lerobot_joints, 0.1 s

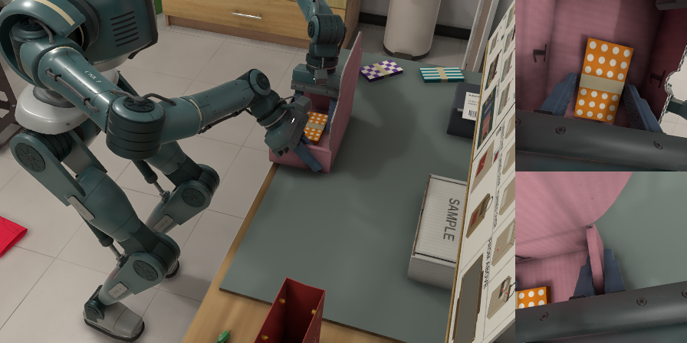R joints 89 32 -105 106 -140 68 -91, 558 -98 31, 68 1 -73, 1 -100 -1, 9. L joints 85 23 -91 82 95 -74 -33, 514 36 30, 0 -26 -97, -100 0 0, 63. Torso joints 298. Base. Camera 755 -1030 851, -25 70 -67, 94 33 0
{"right_j1.pos": 88.7, "right_j2.pos": 31.8, "right_j3.pos": -105.2, "right_j4.pos": 105.9, "right_j5.pos": -140.2, "right_j6.pos": 68.1, "right_j7.pos": -90.8, "right_grip.pos": 8, "left_j1.pos": 85.5, "left_j2.pos": 23.4, "left_j3.pos": -91.2, "left_j4.pos": 81.6, "left_j5.pos": 94.5, "left_j6.pos": -73.8, "left_j7.pos": -33.0, "left_grip.pos": 58, "t1.pos": 298.2, "forward.pos": 0.0, "left.pos": 0.0, "turn_left.pos": 0.0}

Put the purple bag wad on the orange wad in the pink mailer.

{"right_j1.pos": 87.4, "right_j2.pos": 31.8, "right_j3.pos": -106.1, "right_j4.pos": 105.7, "right_j5.pos": -143.7, "right_j6.pos": 67.6, "right_j7.pos": -88.9, "right_grip.pos": 4, "left_j1.pos": 87.0, "left_j2.pos": 23.6, "left_j3.pos": -90.1, "left_j4.pos": 82.0, "left_j5.pos": 95.6, "left_j6.pos": -75.7, "left_j7.pos": -32.6, "left_grip.pos": 58, "t1.pos": 297.6, "forward.pos": 0.0, "left.pos": -0.1, "turn_left.pos": 0.0}
